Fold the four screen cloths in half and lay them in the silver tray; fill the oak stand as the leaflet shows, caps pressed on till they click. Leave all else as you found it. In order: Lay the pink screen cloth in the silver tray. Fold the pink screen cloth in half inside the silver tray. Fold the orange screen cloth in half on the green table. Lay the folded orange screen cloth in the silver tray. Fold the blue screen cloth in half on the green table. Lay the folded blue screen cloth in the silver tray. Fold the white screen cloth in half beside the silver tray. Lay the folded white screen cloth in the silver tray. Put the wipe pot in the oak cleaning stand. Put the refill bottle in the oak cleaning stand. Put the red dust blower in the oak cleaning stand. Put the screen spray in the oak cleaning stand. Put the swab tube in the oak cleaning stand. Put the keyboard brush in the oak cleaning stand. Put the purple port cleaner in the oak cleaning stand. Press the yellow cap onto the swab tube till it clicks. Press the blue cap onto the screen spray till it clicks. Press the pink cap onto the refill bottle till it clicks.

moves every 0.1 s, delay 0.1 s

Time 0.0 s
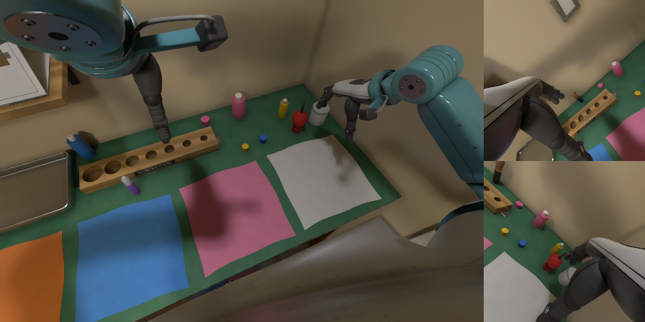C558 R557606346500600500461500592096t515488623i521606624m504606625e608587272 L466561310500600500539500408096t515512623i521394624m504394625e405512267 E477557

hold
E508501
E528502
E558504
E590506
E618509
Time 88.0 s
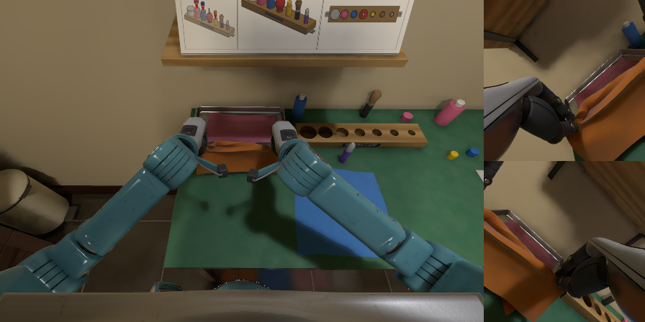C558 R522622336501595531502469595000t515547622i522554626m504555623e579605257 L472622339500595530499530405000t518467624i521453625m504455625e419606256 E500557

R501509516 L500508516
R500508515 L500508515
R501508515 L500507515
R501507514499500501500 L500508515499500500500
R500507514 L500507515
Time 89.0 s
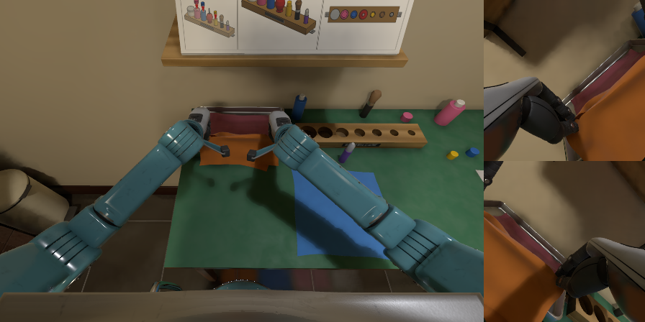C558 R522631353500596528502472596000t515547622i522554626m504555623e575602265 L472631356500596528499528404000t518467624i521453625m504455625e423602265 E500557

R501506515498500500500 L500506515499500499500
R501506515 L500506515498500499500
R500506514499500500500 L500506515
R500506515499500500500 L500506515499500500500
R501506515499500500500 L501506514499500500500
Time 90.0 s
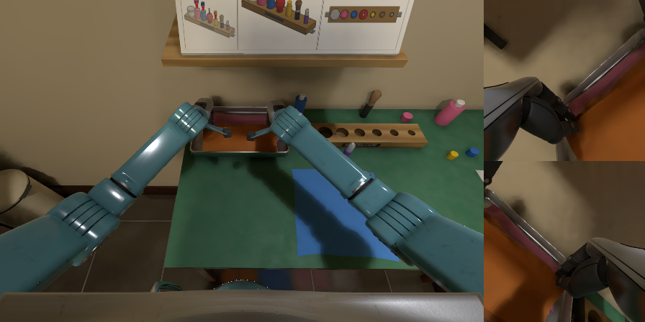C558 R522638368501597523502477597000t515547622i522554626m504555623e567596276 L473638371500597523499523403000t518467624i521453625m504455625e431596276 E500557

R501506515 L500506515
R500506516 L500506516
R500506516 L500506516
R500505515 L500505515499500500500
R501505513499500500500 L500505513
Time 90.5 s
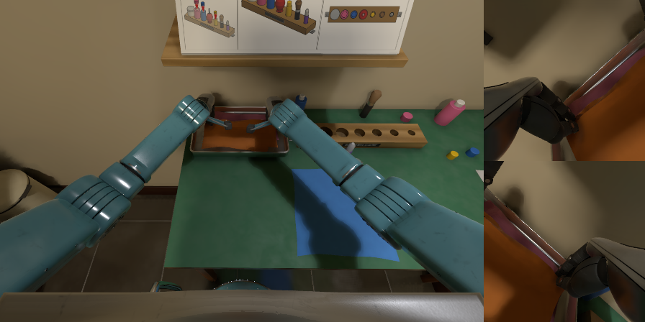C558 R522641377501598522501478598000t515547622i522554626m504555623e562592281 L473641380500598522499522402000t518467624i521453625m504455625e436592282 E500557

R500504510 L500503510
R500502506 L500502506
R500501502 L500501503
hold
L500500500
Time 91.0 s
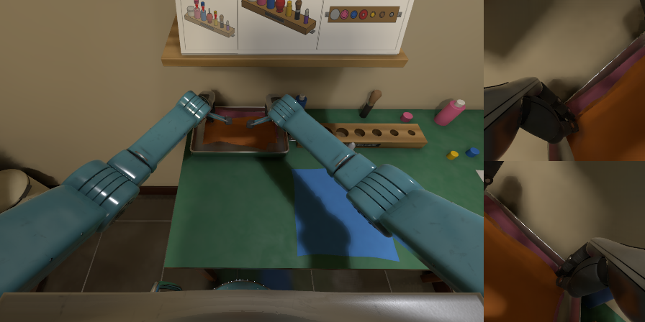C558 R522643381501598521501479598000t515547622i522554626m504555623e558589284 L473643384500598521499521402000t518467624i521453625m504455624e440588286 E500557

hold
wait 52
R500497499 L500497498
R500493497501500500500e508502498 L500493496501500500500
R500490495502500500500e511504496 L500490495502500500500
R501489493502500500500e511505494 L499488494503500500500
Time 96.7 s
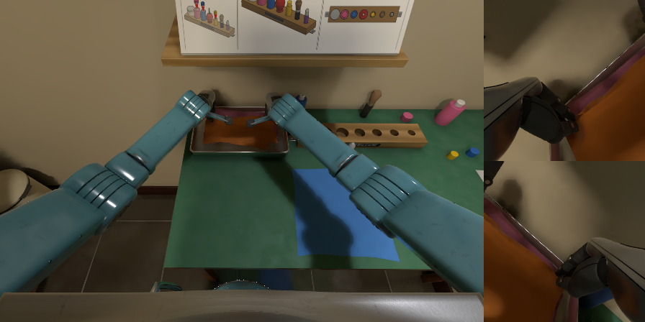C558 R522640380501598522501478598000t515547622i522554626m504555623e560589284 L473641383500598522499522402000t517467624i521453625m504455624e439589285 E500557

R500487492503500500500e510506493 L500487492503500500500
R500486491503501500500 L500486491503500500500
R500486490502501500500 L500487490502500500500
R501487490502500500500 L499486490502500500500
R500486489503500500500 L500486489502500500500
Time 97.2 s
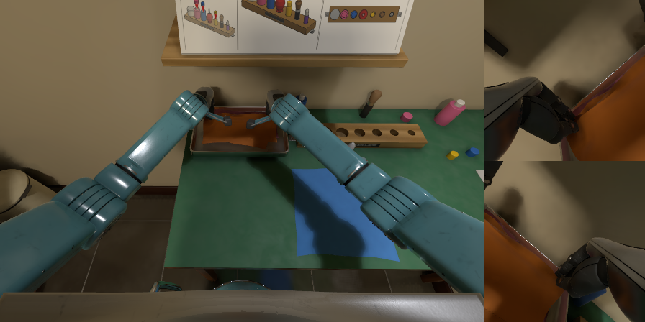C558 R522633376501596527502473596000t515547622i522554626m504555623e565592281 L473633379500596527499527404000t517467624i521453625m504455624e434593281 E500557

R500486487503500500500 L500485487503500500500e488505493
R500485485502500500500 L500486485
R500485483502500500500 L500485483502500500500
R500485482502500500500 L500485482502500500500
R500487481502500500500 L500486481503500500500
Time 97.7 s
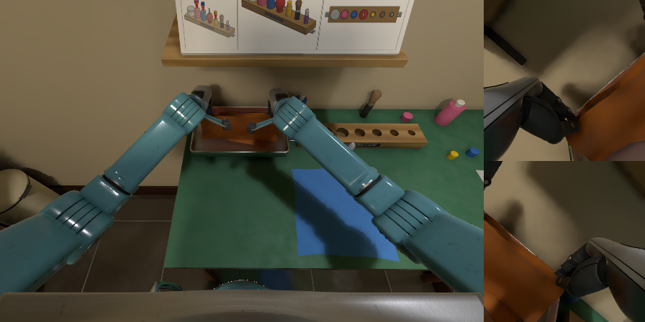C558 R522625368500595531502469595000t515547622i522554626m504555623e570596276 L473625371500595531499531405000t517467624i521453625m504455624e428596276 E500557

R500490480502500500500 L499491480
R500494480502500500500 L499494480502500500500
R499497480502500500500 L499497480
R500499480e508505489 L500499479501500500500
R500501478501500500500e509505488 L500500479501500500500
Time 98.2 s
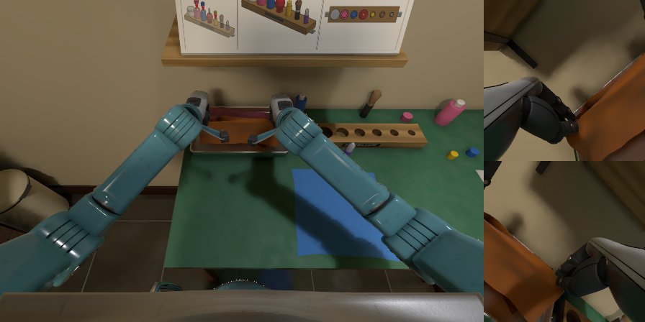C558 R522621357500594535502465594000t515547622i522553626m504555623e574600269 L472621360500594535499535406000t517467624i521453625m504455624e424600269 E500557

R500501478502500500500 L500501478502500500500
R499500477 L500501478
R499500477 L500500477
R500501478501500499500 L500500478
R500501479 L500501478501500500500
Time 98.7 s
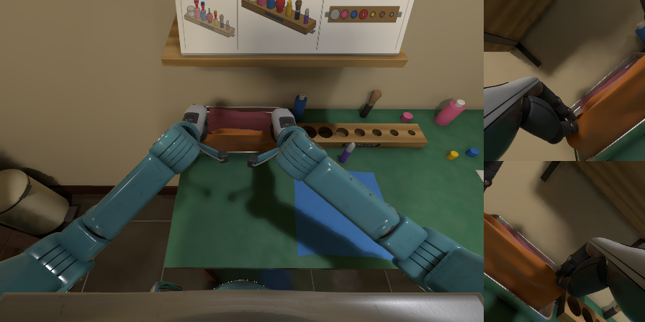C558 R522621345500593537502463593000t515547622i522553626m504555623e578603262 L472621348500593537499537407000t517467624i521453625m504455624e420604260 E500557

R500502480 L500502479e492503487
R500504480 L500504480
R500507480 L499507481
R500509480e506503487 L500510480
R500511480e506502487 L500511481
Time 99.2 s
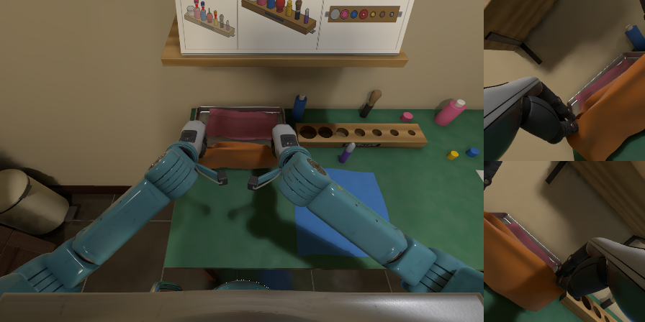C558 R522623334501593538501462593000t515547622i522553626m504555623e580605254 L472623337500593538499538407000t517467624i521453625m504455624e417606252 E500557

R500512481 L500512482
R499512483 L500512482
R499512483 L500512482
R500512484 L500511484499500500500
R500511485499501500500 L499511486
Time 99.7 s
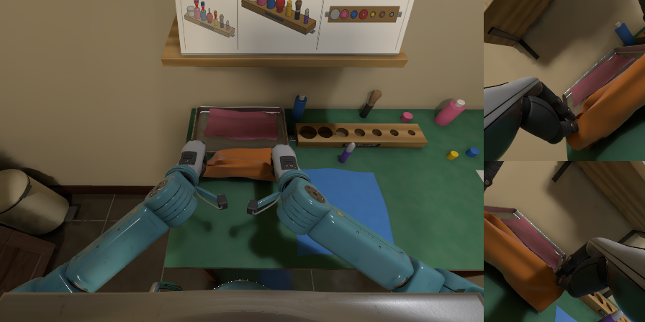C558 R522630325501593538501462593000t515547622i522553626m504555623e583607246 L472630328500593538499538407000t517467624i521453625m504455625e415608243 E500557

R500510486 L499511486
R500510487499500500500 L500511486499500500500
R500511488499500500500 L500510487498500500500
R500511488498500500500 L500510488
R500510488 L500510489499500500500
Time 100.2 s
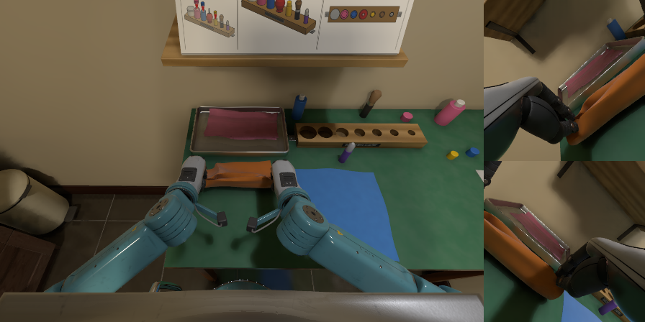C558 R521635317501593536502464593000t515547622i522553626m504555623e584608240 L472635320500593536499536407000t517467624i521453625m504455625e413608236 E500557

R500509488499500500500 L500510488498500500500
R500509488498500500500e504499494 L500509488
R500509488e504499495 L500509488499500500500
R500509487499500500500 L500509488498500500500
R500509487498500500500 L499509487e495499494
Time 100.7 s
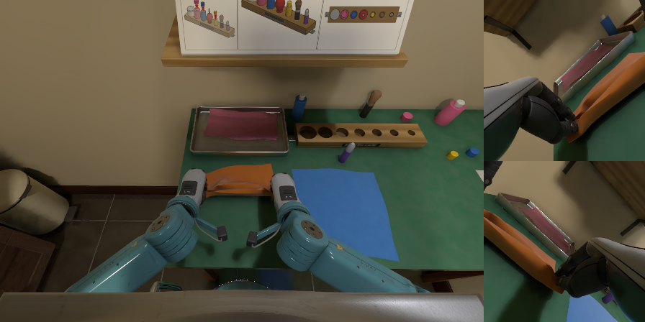C558 R521640311501594534502466594000t515547622i522553626m504555623e585608236 L472641314500594533499533406000t517467624i521453625m504455625e413608231 E500557

R500508488 L499508488499500500500
R500507490499500500500 L500507489499500500500
R500505492499500500500 L500505492499500500500
R500504495 L500503495
L500502498
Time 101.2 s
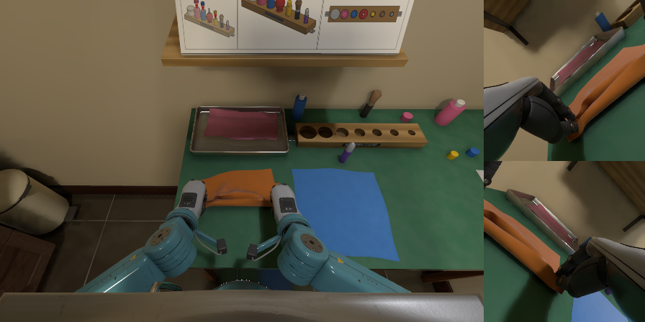C558 R521644305501595531501469595000t515547622i522553626m504555623e586608232 L472644308500595531499531405000t517467624i521453625m504455625e411608227 E500557

R500501499
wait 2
Rt505526485 Lt502466485i496523487
Rt504518491i497481491m500497499 Lt501473490i497515492m501505496
Rt502502499i499494497m500500501 Lt499486496i499501498m500495499
Rt500490502i498504499m500503502 Lt498497500i499490500m500488500
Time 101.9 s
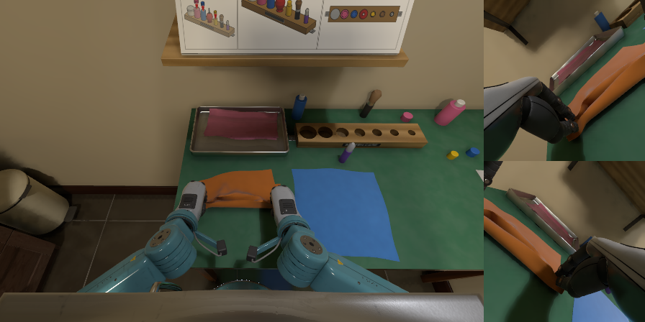C558 R521644305501595531501469595000t515546622i523553626m504555623e586608231 L472644308500595531499531405000t518467624i522452625m504454625e411608227 E500557

Rt500488502i497505499m500503502 Lt497499500i499490500m500489500
Rt501488503i498504499 Lt498501501i499491500m500491501
Ri500504500m500503500 Lt499503501i500494501
Rt500495500i500505500m500504500 Lt500504500i500496500m500496500
Rt500498500 Lm500498500
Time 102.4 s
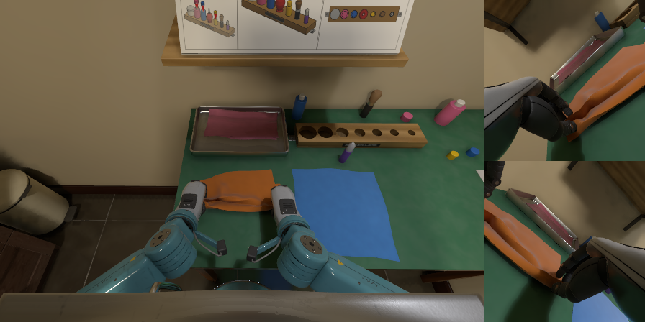C558 R521644305501595531502469595011t515533625i521559625m504559625e586608231 L472644308500595531499531405011t515465624i521440625m504440625e411608227 E500557

Li500499500
Rt500498500i500502500m500503500 Lt500503500i500498500m500498500
Rt500496500i500504501m500504501 Lt500505500i500496500m500496500
Rm500504501
Ri500502500m500502500
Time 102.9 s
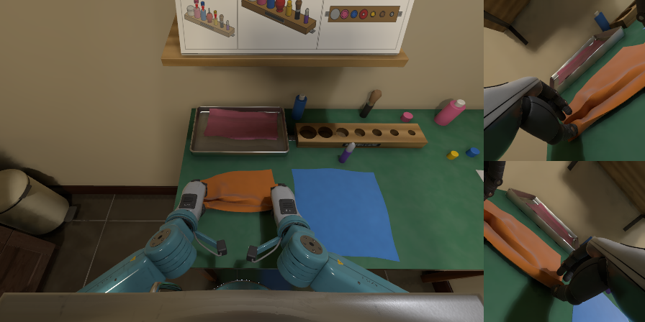C558 R521644305501595531502469595020t515530625i521564625m504564625e586608231 L472644308500595531499531405019t515470624i521436625m504436625e411608227 E500557

hold
hold
R500499500t500498500i500502500m500502500 L500499500t500502500i500498500m500498500
R500497499499500500500 L500497499498500500500
R500494498498500500500t500498500i500502500m500502500 L500494498497500500500t500503500i500497500m500497500
R500491498497500500500t500498500i500502500m500502500 L500491498497500500500
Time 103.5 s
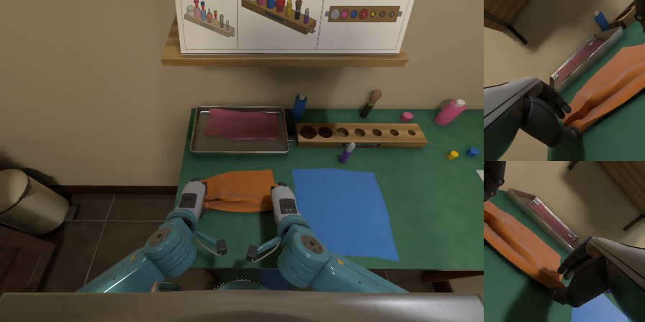C558 R521643304501595530502470595027t515526624i521568625m504568625e586608231 L472643308500596530499530404027t515474624i521432625m504432625e411608227 E500557

R500489498496500500500t500498500i500502500m500502500 L500489498496500500500t500503500i500497500m500497500
R500488500495500500500t500496500i500503500m500503500 L500488501496500501500t500503500i500497500m500497500
R500489503495500500500t500497500i500502500m500502500 L500488503495500501500t500503500i500497500m500497500
R500488506495500500500t500495500i500504500m500504500 L500488505495500500500t500504500i500497500m500496500
R500487506495500500500t500498500i500502500m500502500 L500488506495500500500i500497500
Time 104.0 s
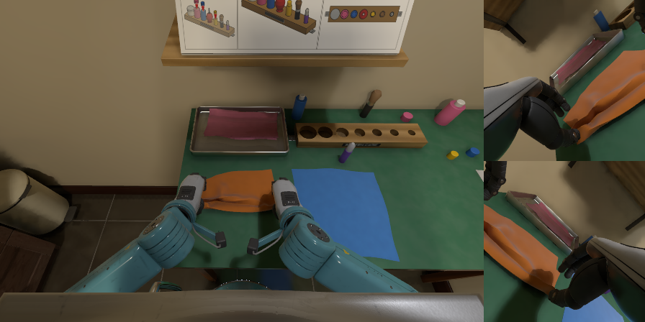C558 R521638304501597523502477597034t515522624i521571625m504571625e585608233 L472638307500598522499522402035t515478624i521428625m504428625e412608230 E500557

R500488506495500500500t500495500i500505500m500505500 L500489507495500500500t501504500i500496500m500496500
R500490507495500500500t500498500i500502500m500502500 L500489507495500500500
R499492506496500500500t501494500i500505500m500505500 L500492505496500500500t500505500i500496500m500496500
R500494504498500500500i500504500m500504500e499499509 L500495503
L500497501499500500500
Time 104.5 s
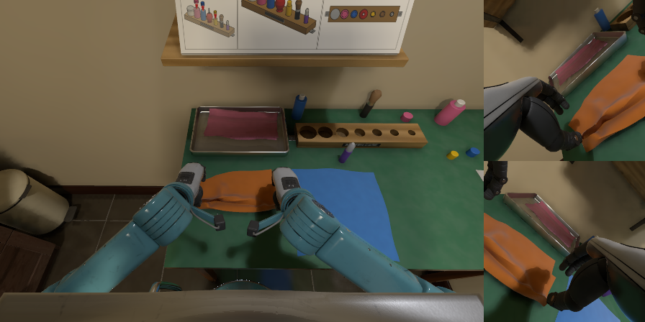C558 R521632307500599515502485599046t515516624i521577625m504577626e582608239 L472632310500599514499514401047t515484624i521422625m504422625e415609236 E500557

Rt500499500
hold
hold
L501503504498501500500t500497500i500502500m500503500
L502505508495502500500t501494500i500503500m500502500
L503507512492503501500t500497500i500502500m500502500
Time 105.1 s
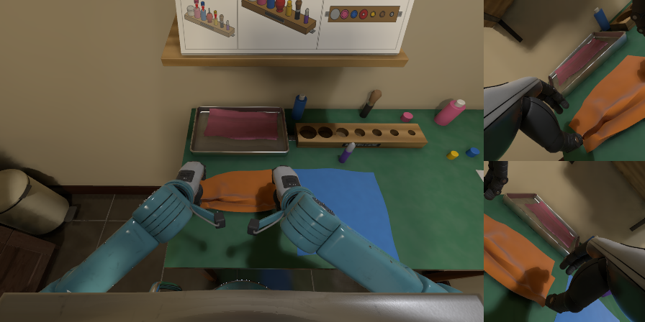C558 R521632307500599514502486599050t515514624i521579625m504579626e582608241 L472632311500599513499513401048t515485624i521422625m504422625e415609238 E500557

L504508515490503501500t500496500i500504500m500505500
L504510516489504501500t500496500i500504500
L505510516488504500500i500504500m500505500e508495526
L504510516489503500500t500497500i500504500m500505500
L504510514491503500500t500495500i500504500m500505500
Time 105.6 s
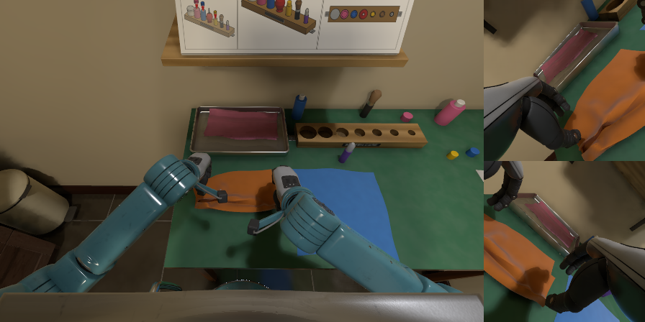C558 R521632307500599514502486599050t515514624i521579625m504579626e582608240 L474637318499600494492494400036t515479624i521427625m504428625e420608250 E500557

L503511511493503500500t500497500i500504500m500505500
L502510508495502500500t500497500i500504500m500504500
L501510505t500497500i500504500m500503500
L500510503i500503500
L500510501i500501500
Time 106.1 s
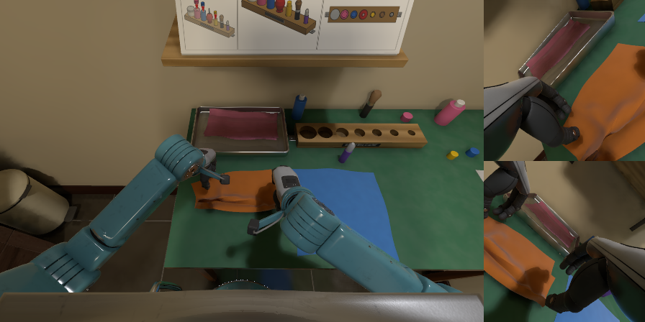C558 R521632307500599514502486599050t515514624i521579625m504579626e582608240 L475643323498598483488482402025t515474624i521434625m504435625e423606257 E500557

L500510500t500494499i500504499m500503499
L500508500t500499500i500501500m501500500
L500505501t500498500i500501500m500501500
Lt500493498i500504499m500502499
L499501500t499500500i500499500m499500500
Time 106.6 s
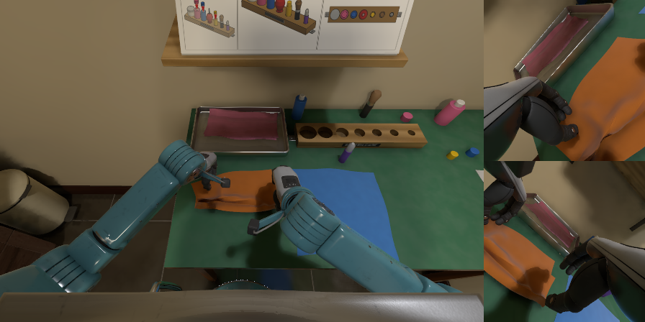C558 R521632307500599514502486599050t515514624i521579625m504579626e582608240 L475647323498598483488483402019t516470624i521437625m504437625e423607256 E500557

L499501501i500498501m500498501
L500500503m500498501
L500500505t500502501m500498501
L500501507i500496501
L500501509m500498500
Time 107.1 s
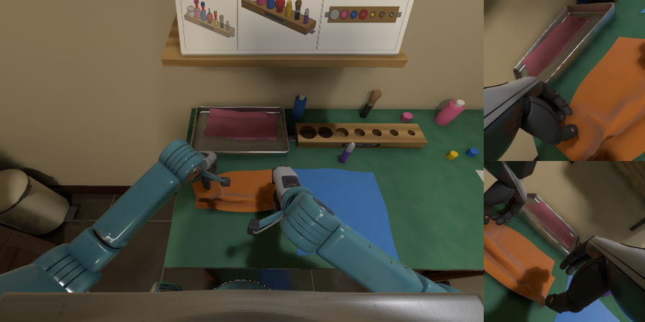C558 R521632307500599514502486599050t515514624i521579625m504579626e582608241 L475647324498598483488483402018t515470624i521438625m504437625e424607256 E500557

L500501509i500495501
L500501510i501495501m500497500
L500501510i501494501m500499500
L500501509i501494502m500501500
L500501507i500494502
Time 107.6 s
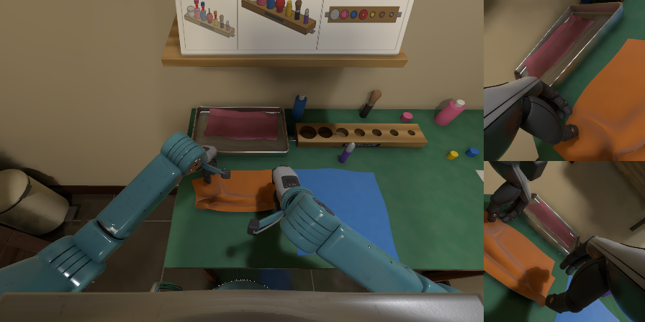C558 R521632307500599514502486599050t515514624i521579625m504579626e582608241 L475647329498599483488483402020t515471624i521437625m504434625e425605260 E500557

L500501506
L500501504
Li500493501
L500501501t500502500i500490501m500497500
L499498500501499500500i500490501
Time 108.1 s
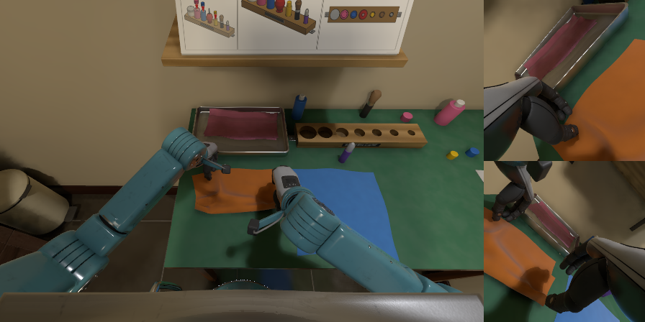C558 R521632307500599514502486599050t515514624i521579625m504579626e582608241 L475647332498598483488483402019t515471624i521437625m504436625e426605261 E500557

L498494499503498500500t500502500i500490501
L497490497505497500500t500504500i500494500m500497500
L496487496506497500500i500502499
L496488497505498500500t500505500i500502499m500496500
L498491498504498500500
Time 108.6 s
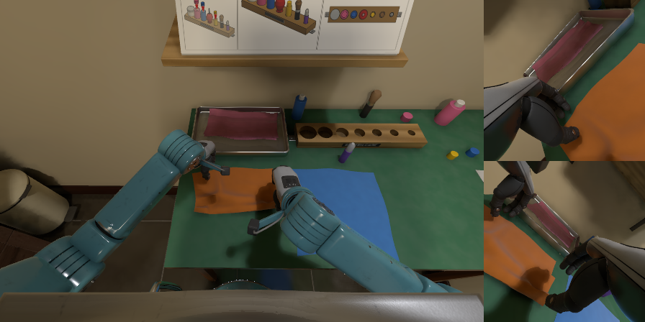C558 R521632307500599514502486599050t515514624i521579625m504579626e582608241 L474643331499599489492489401031t515475624i521427626m504431625e424606259 E500557

hold
L500499500
hold
hold
R499501505498500500500t500501500i500499500m500499500 L499499496501500500500
R497503512497500500500t500502500i500498500m500498500 L498497491
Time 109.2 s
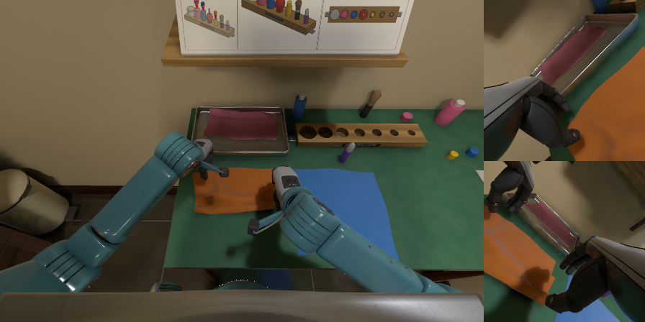C558 R521632307500599514502486599050t515514624i521579625m504579626e582608240 L474641331499600493494493400035t514478624i521428625m504428625e423606257 E500557

R496505518496500500500t500505500 L496497486502499500500
R496506521495500500500t500502500i500498500m500498500 L496496483503499500500
R496506523495500501500t500503500i500498500 L496495480503499500500
R495506524495500501500t500507499i500495499m500497499 L495495479503499500500
R496508523495500500500t500501500i500499500m500499500 L494495478503498500500e487501483
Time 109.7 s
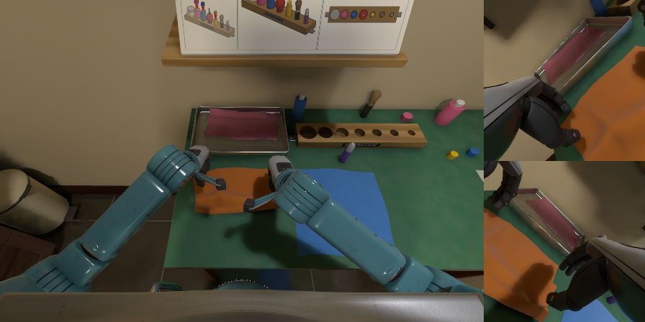C558 R520635316500600506502494600044t515518625i521577625m504577625e577608248 L472639323499600497495497400035t514478624i521428625m504428625e420608251 E500557

R496508521495500500500t500504500i500497500m500497500 L495495477503498500500
R497508517496500500500t500498500i500500501m500499500 L495495478502499500500
R498508512 L495495479502499500500
R499509507i500501500 L496495482502499500500
R499511504500500500500 L497496485502499500500
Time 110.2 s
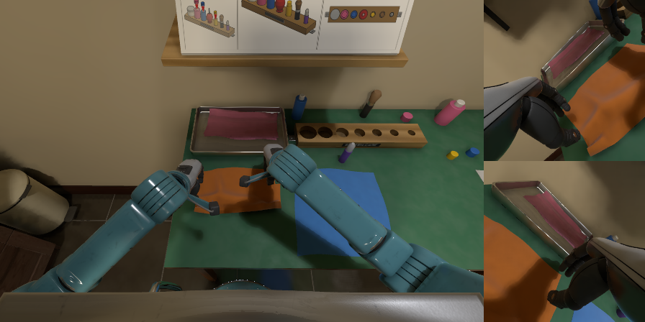C558 R518639326500600499502501600039t515520624i521574626m504574625e572607256 L469636312499600503498503400035t514478624i521428625m504428625e414608241 E500557

R499513502 L497498490
R500513502 L498499493501499500500
R500513502
R500511501e502500500
R500509501 L500500500
